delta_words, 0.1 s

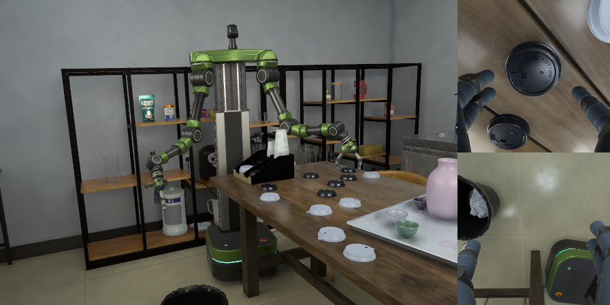R -402 582 1806, 0 100 0, -45 0 89, 126, tips 0 -74 145, 12 73 147, -12 73 147. L 666 449 1911, 0 100 0, 89 0 -46, 93, tips 0 55 146, 12 -54 147, -12 -54 147. Base. Camera 1276, -1 17 99, 100 5 0

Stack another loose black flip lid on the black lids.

R right 0t500500500i500501500m500500500 L left 1 down 36 near 1 open 5t500503500i500497500m500497500 B500500500
